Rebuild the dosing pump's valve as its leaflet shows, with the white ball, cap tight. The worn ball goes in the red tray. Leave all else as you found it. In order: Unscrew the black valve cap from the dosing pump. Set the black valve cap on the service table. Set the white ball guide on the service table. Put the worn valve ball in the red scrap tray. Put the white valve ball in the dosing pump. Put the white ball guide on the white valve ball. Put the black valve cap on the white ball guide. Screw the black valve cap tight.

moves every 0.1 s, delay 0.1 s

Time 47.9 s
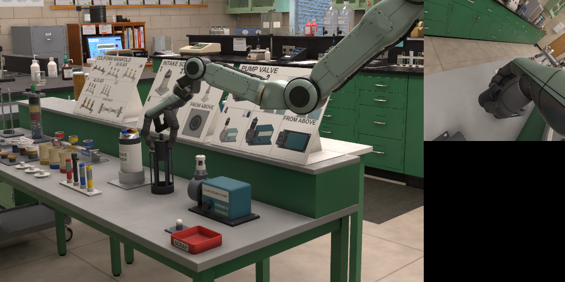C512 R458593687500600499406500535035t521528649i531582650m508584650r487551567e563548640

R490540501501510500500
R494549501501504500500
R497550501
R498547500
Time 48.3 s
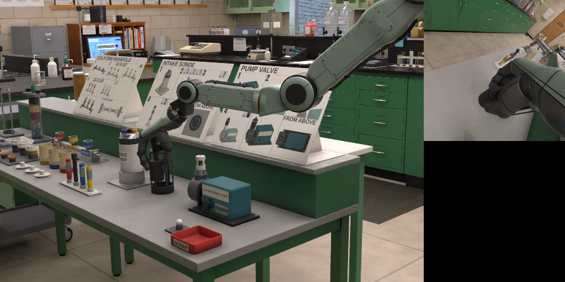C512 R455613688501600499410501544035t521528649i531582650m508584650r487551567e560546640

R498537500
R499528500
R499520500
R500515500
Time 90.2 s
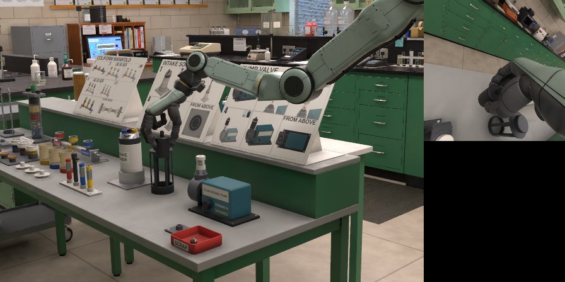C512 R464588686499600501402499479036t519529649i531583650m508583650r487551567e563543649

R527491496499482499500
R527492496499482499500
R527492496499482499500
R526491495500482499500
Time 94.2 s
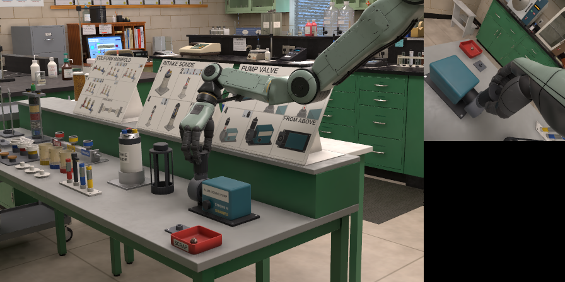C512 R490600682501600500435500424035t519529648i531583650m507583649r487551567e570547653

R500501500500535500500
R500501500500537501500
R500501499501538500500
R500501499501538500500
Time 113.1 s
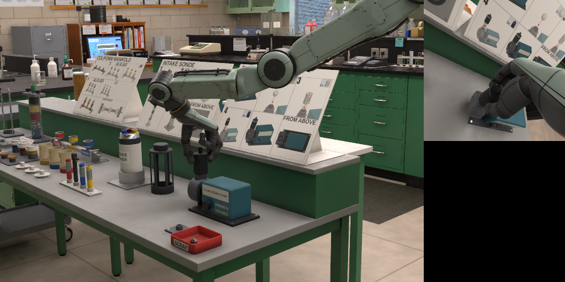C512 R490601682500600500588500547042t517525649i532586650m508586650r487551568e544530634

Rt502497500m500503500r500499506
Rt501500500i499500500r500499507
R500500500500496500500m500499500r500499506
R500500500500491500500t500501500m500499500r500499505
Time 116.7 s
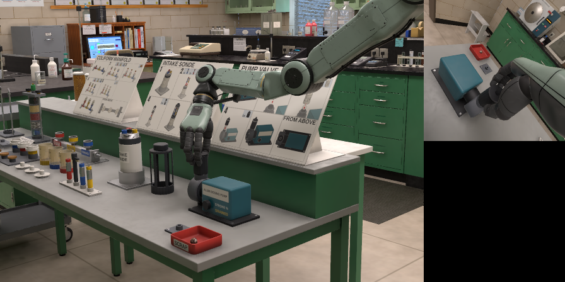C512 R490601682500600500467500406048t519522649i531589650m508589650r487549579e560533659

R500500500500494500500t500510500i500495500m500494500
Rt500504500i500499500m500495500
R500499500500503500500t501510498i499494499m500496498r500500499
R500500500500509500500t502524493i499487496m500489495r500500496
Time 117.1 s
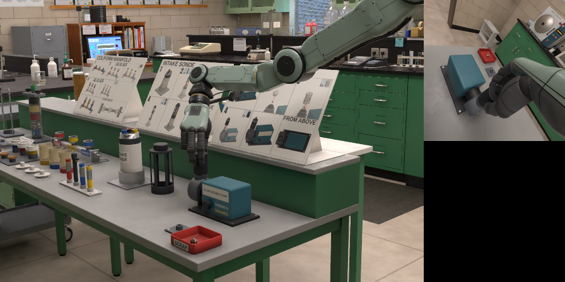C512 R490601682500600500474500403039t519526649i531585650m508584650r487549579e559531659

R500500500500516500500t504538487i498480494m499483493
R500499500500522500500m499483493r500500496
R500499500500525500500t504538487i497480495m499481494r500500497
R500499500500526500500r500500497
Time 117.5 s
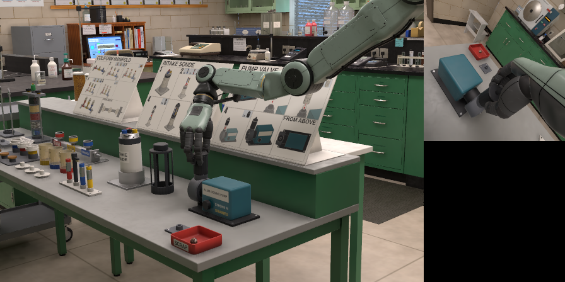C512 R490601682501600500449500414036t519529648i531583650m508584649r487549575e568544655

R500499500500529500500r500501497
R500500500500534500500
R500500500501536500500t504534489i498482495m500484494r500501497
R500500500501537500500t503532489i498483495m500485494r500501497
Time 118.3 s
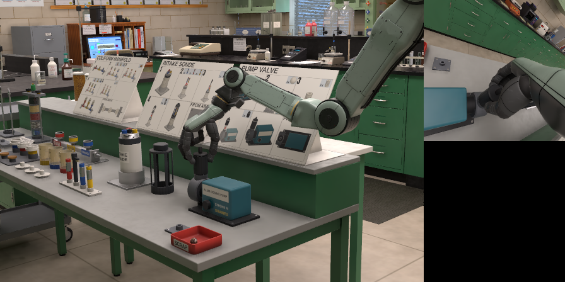C512 R490601682501600499400501495036t519528649i531583650m508583650r487551568e585565637

R500500500501533500500
R500500500500533500500
R500500500500533500500
R500500500501533499500t503531491
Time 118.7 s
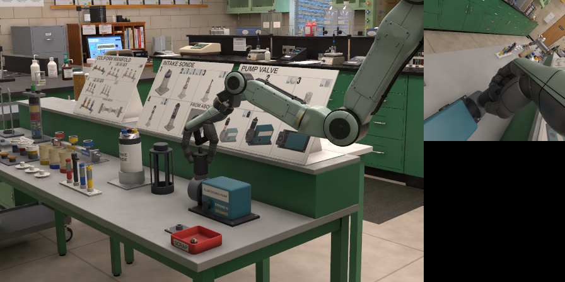C512 R490601682500600499414500551036t519528649i531583650m508583650r487551568e588569627

R500500500501533499500
R500500500500533499500
R500500501500535499500
R500500501500536500500
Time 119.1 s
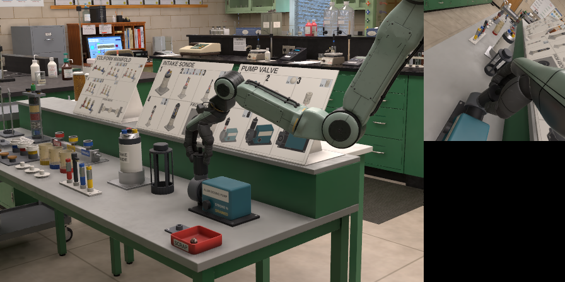C512 R490601682500600499445500584036t519528649i531583650m508583650r487551568e585568624

R500500500500536500500
R500500500500538499500
R500500500500539499500
R500500501500538499500
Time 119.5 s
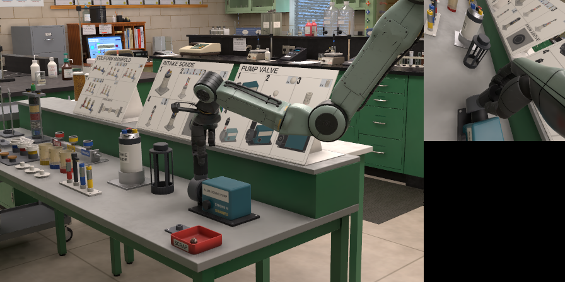C512 R490601682499600500499500600036t519528649i531583650m508583650r487551568e574563623

R500500501500536499500
R500500500499535499500
R501500500499531499500
R501500501500526499500
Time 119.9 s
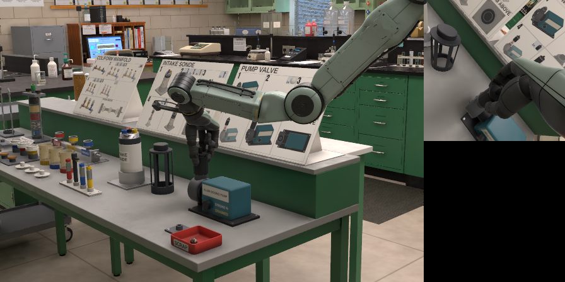C512 R490601682500600500558500581036t519528649i531582650m508583650r487551568e556547628

R500500501500524500500
R500500500499524500500t504528492i498487496m499487495
R500500500499520500500t502513497i499494498m500494498
R500500500499513500500t500499500i500499500m501500500
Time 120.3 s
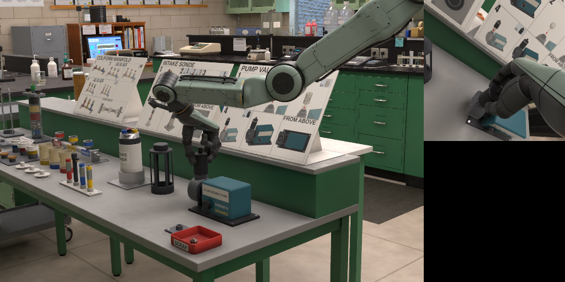C512 R490601682500600500584500555036t519528649i531583650m508583650r487551568e546533633

R501499500499506500500i500501500m500501500
R501499500500502500500t500499500
Ri500501500m500501500
Rt500499500i500502500m500502500
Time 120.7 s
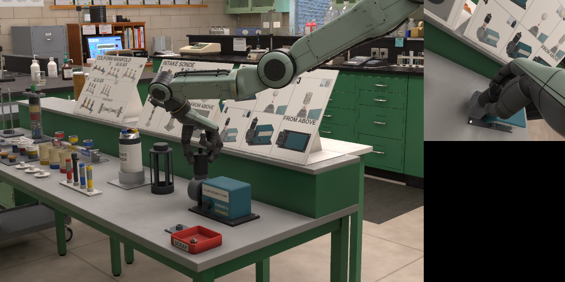C512 R490601682500600500588500547041t519525649i531584650m508585650r487551568e544530634

Rt500496500i500506500m500505500r500499502
Rt501496500m500505500r500498506
Rt501498500m500503500r500497508
Rt501500500r500498508
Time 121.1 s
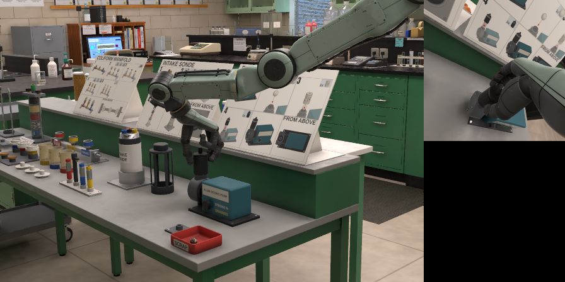C512 R490601682500600500588500547049t519521649i531589650m508590650r487550572e544530634

R500500500500497500500t500501500r500499506
R500500500500492500500
R499500500500484500500
R500501500500478501500
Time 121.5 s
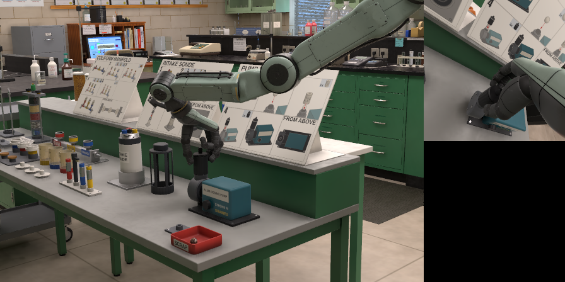C512 R490601682500600500584500555049t519522649i531590650m508590650r487548579e546533633

R501500499500475501500
R501500499500474500500
R500500500501470500500
R500501500501466500500
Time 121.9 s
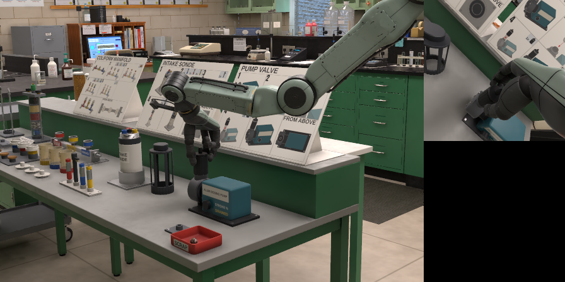C512 R490601682500600499550501586049t519522649i531590650m508590650r487548579e559551627

R500501500500464500500
R500500500500462501500
R501500501500461501500
R501501500500462501500
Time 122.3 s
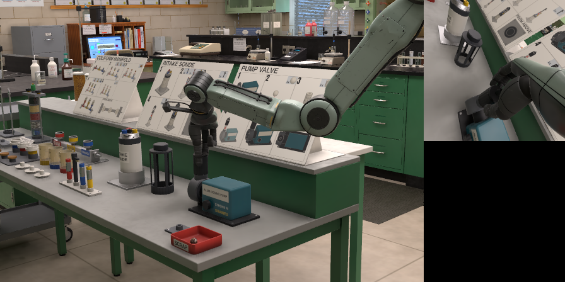C512 R490601682501600499494501600049t519522649i531590650m508590650r487548579e574563623

R500501500500463501500
R499500500500464501500
R500500501500465501500
R500500500500466501500
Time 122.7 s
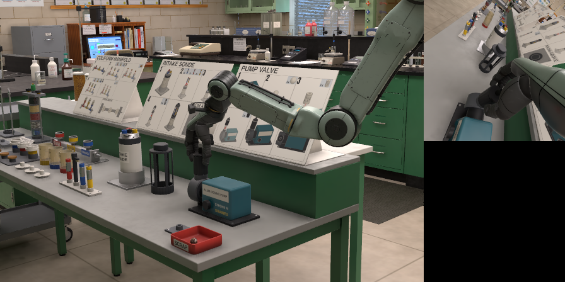C512 R490601682501600500447501585049t519522649i531590650m508590650r487548579e583567624

R500501500499466501500
R500501501499467501500
R500500501499467501500
R499500500499467501500
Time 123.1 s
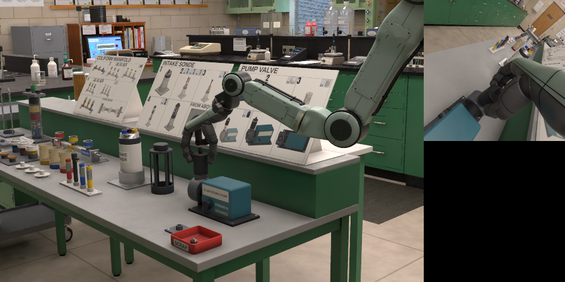C512 R490601682501600501409500542049t519522649i531590650m508590650r487548579e588569629

R499500500499467501500
R500500500499467500500
R500500501498466500500
R500500501498464500500
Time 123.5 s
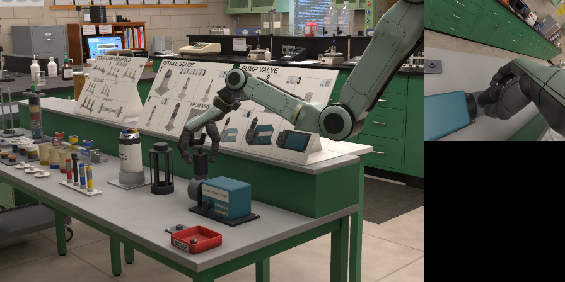C512 R490601682500600501400500491049t519522649i531590650m508590650r487548579e585565637

R500500501499463500500
R499500500499463500500
R500499500499464499500
R500499500499465499500
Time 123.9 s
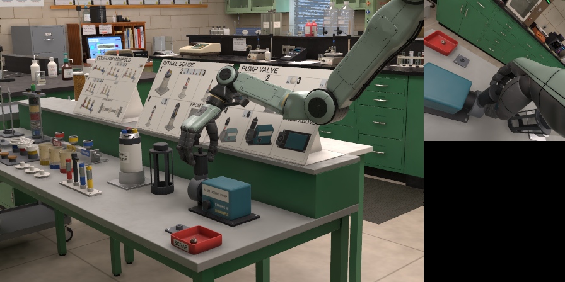C512 R490601682500600501421501439049t519522649i531590650m508590650r487548579e576554648

R500499500498469500500
R500498500499474500500
R500499500500477499500
R499499500500477499500
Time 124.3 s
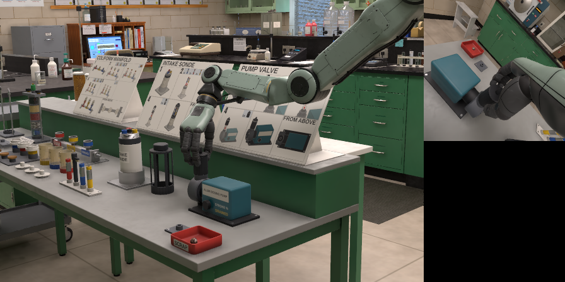C512 R490601682500600500454500411049t519522649i531590650m508590650r487548579e565540656

R499499500500480500500t500504500i500496500m500496500
R500499500500487500500t500508500i500493500m500492500
R501499500500493499500t500510500i500490500m500490500
Rt500505499i499498499m500498499
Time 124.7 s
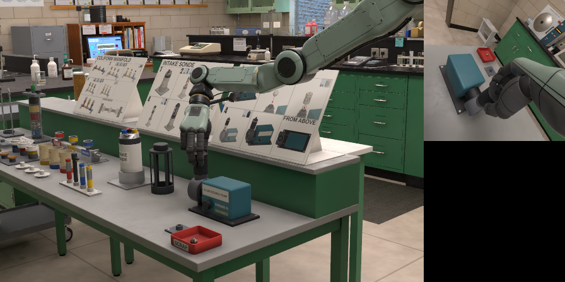C512 R490601682500600500475500403039t519527649i531585650m508584650r487548579e558529660

Rt502518496i499492498m500493497r500501498
R500500500t503532490i498486496m499487494r500500496
Rt504537487i498482495m499483493
Rt504538487i498480495m499481494r500500497
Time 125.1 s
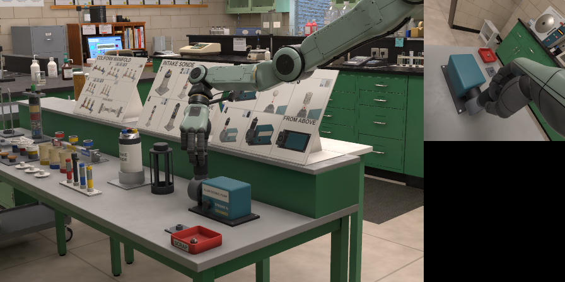C512 R490601682501600500475500403036t519529648i531584650m508584649r487548576e558529660

Rm500481494r500500497
Ri497480495r500500497
Rt504538486i497481495m500482493r500501497
Rr500501497
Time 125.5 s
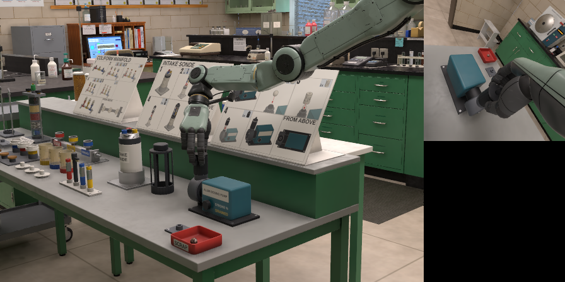C512 R490601682501600500475500403035t519529649i531583650m508582650r487548573e558529660

hold
R500499499500503500500r500501497
R500499499500508500500
R500499500500514501500
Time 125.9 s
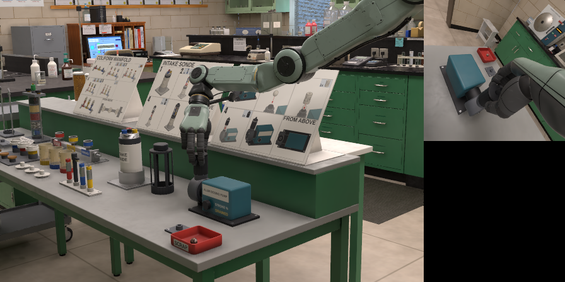C512 R490601682501600500469500405035t519529649i531583650m508583650r487550569e560532659

R500500500500521501500r500502499
R500499499500525500500
R500499499500526500500
R500500499500530500500
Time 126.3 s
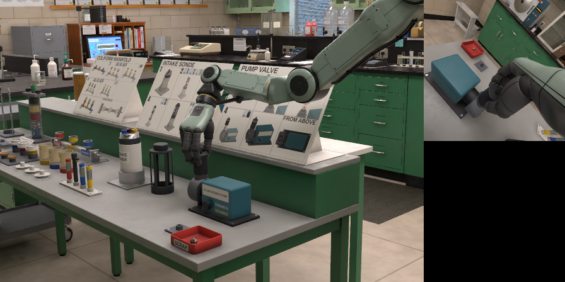C512 R490601682500600500442500419035t519529649i532583650m508583650r487552568e567543655

R500499499500534500500
R500499499500536500500
R499500499500538500500
R499500499501538501500
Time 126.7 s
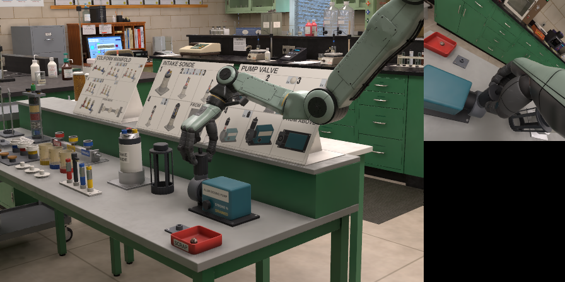C512 R490601682501600499406500466035t519529649i532583650m508583650r487552568e581560643

R499499499501537501500
R499499500501536500500
R499499500501535500500
R499499500501533500500
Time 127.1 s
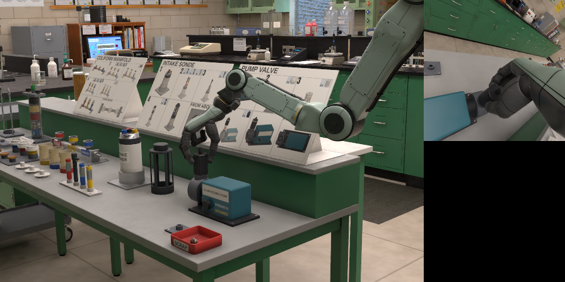C512 R490601682500600499402500521035t519529648i531583650m508583650r487552568e588567632

R499499500501533500500
R499499500501533500500
R499499500501533499500
R499499500500533499500
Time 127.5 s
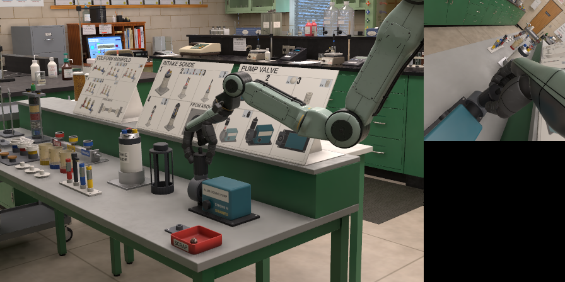C512 R490601682500600499425500566035t519529648i532583650m508583650r487552568e588569626

R499499500501534499500
R499499501501535499500
R499499501501535499500
R499499501500536499500
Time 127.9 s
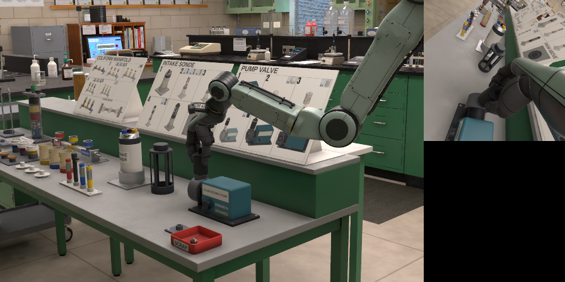C512 R490601682499600499468500595035t519529648i532583650m508583650r487552568e581567623

R499499501500533499500
R499499501501525499500t506538486r500500499
R499499501500519499500
R499499501500517499500
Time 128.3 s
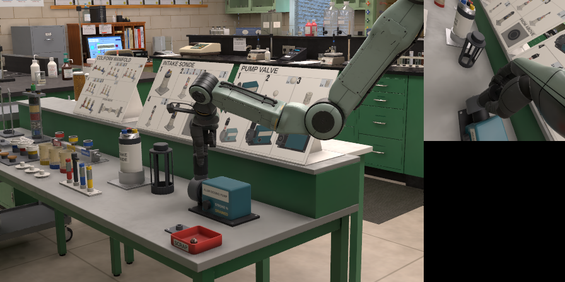C512 R490601682499600500509501600035t518529648i532583650m508583650r487552567e572561623

R499499501500517499500
R500499501500517499500
R500499501500516499500
R500499501500517499500
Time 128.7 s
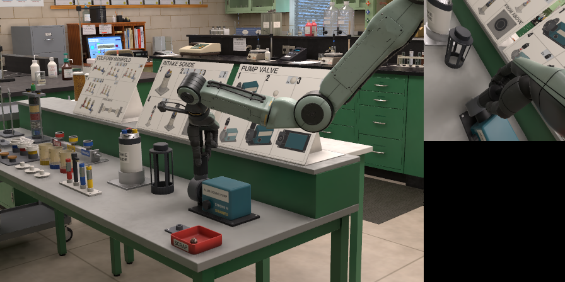C512 R490601682499600500533500594035t516529648i532583650m508583650r487552567e565556625

R500499501499517499500t510538486
R501499501499517499500
R501499501500517499500
R501499500500517500500
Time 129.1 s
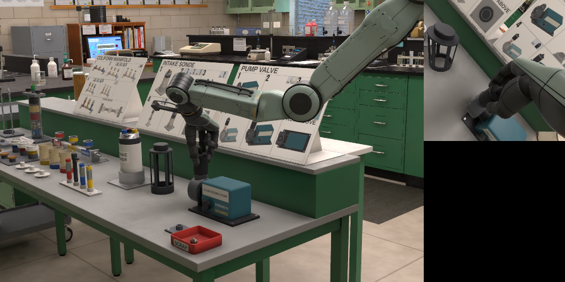C512 R490602682500600500556500583035t515529648i532582650m508583650r487552567e558549627

R501499500500514500500t512538486i496482494
R502499500499508499500
R502499500t517538486
hold
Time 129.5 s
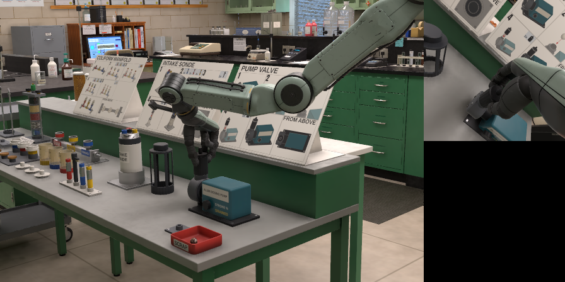C512 R489602682500600500565500576034t512529648i532581649m509584650r487552567e554545628

R502499499500502500500t519539486
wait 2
Rt512523495i498490498m499489497
Rt501502500i500499500m500499500
Rt500499500i500501500m500501500
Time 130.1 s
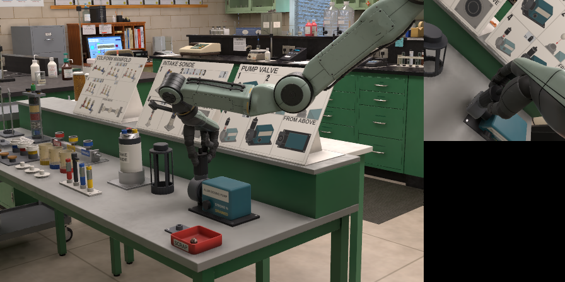C512 R490601682500600500565500576036t512528648i532582650m509584650r487552567e554545628

hold
Rt500500499i500501500m500501500
Rm500501500
Rt500497500i500504500m500504500
Rt504492501i499509500m500507500r500498505
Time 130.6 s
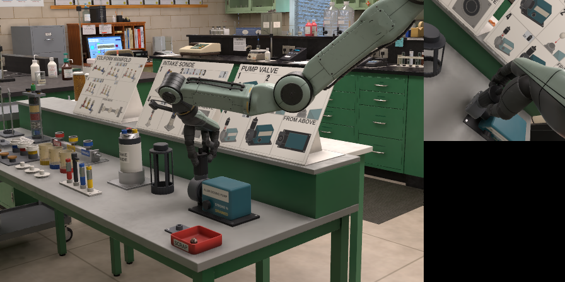C512 R490601682500600500566500575040t512526648i532584650m509586650r487552567e554545629

Rt506490501i499511500m500508500r500496508
Rt506495501i499506500m499505500r500497509
Ri499501500m499501500r500499507
Rr500500505
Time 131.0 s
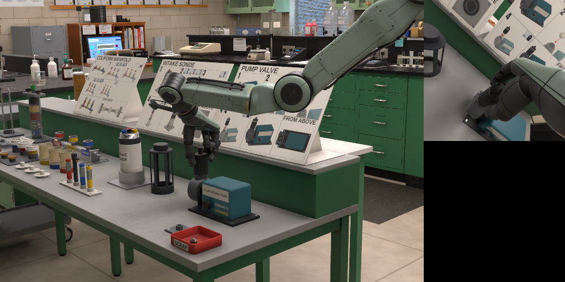C512 R490601682500600500566500575057t518518649i531594650m508594650r487548575e554545629

R500496500500498500500t501501500
R500490500500495500500
R500485500500491500500r500500501
R500483500500486500500
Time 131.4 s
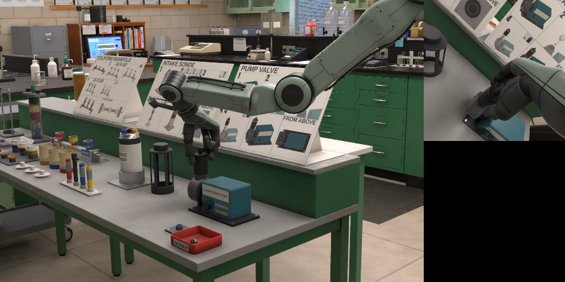C512 R490599682500600500564500577055t519519649i531593650m508593650r487548579e555546628

R501483500500483500500
R500482500500482500500
R500482500500482500500
R500482500500482500500
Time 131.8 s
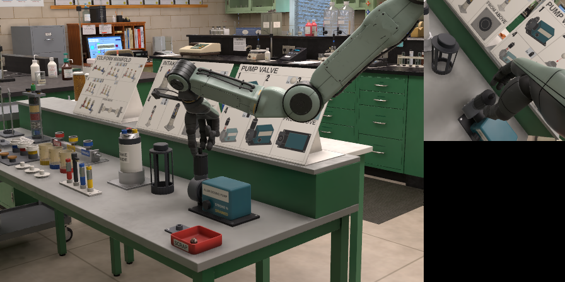C512 R490590682500600500540500592055t519519649i531593650m508593650r487548580e562553626

R503483499501482501500
R507486497503482503500
R511488494505483505500t501497500i500503500m500503500
R514490492507484506500t501494500i500506500m500507500
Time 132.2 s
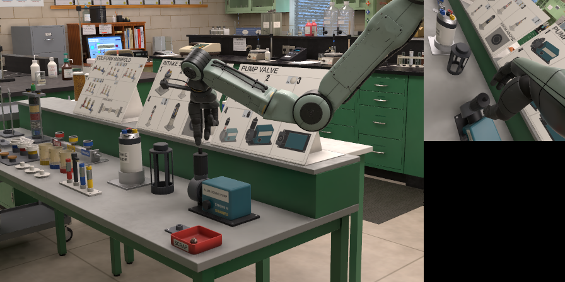C512 R491584681498600502516499599055t519519649i531593650m508593650r487548580e568558624

R515491491508485507500t500493500i500507500m500507500
R515492491507485507500
R515492491507485507500
R515492492507485507500
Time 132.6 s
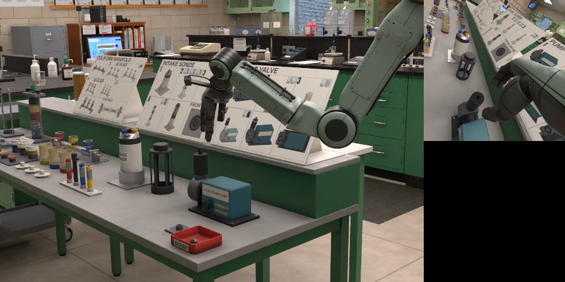C512 R497579678487599511492488599068t519513649i531600650m508600650r487548580e583568619

R515492492507485507500
R514493492507485506500
R512494493506487505500
R509495495504491505500
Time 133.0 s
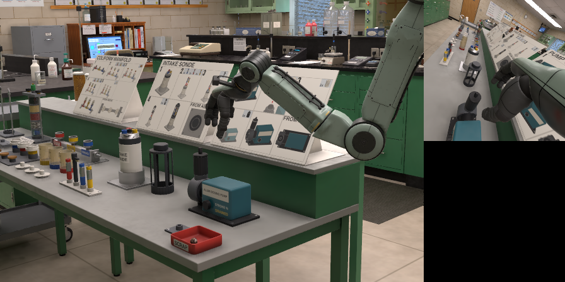C512 R503575674473595517469474591069t519512649i531600650m508600650r487548580e602576613

R506497497502494503500
hold
hold
hold
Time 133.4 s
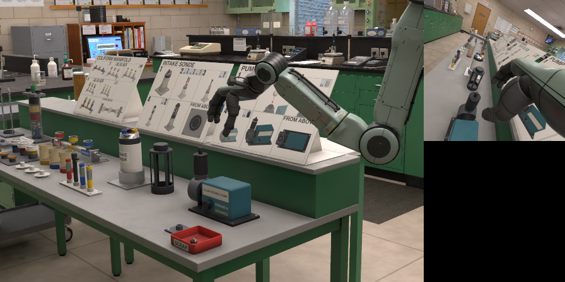C512 R505574673468593518463470588069t519512649i531600650m508600650r487548580e606577612

hold
hold
hold
hold
